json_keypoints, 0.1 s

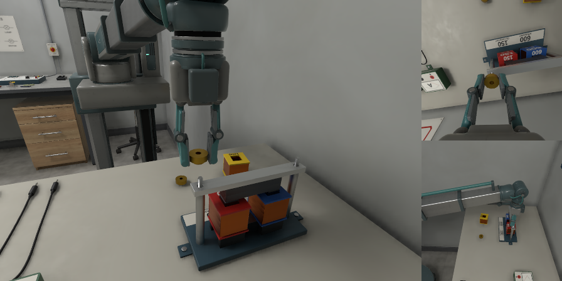R 815 129 189, 0 0 -100, 15 99 0, 29. Camera 1096 37 349, -84 33 -42, 36 93 2
{"arm": {"points": [815.4, 128.5, 309.3, 811.2, 104.7, 189.2, 818.7, 152.8, 189.3]}}

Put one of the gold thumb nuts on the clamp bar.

{"arm": {"points": [823.7, 128.5, 301.2, 823.4, 118.2, 181.2, 825.1, 138.7, 181.2]}}
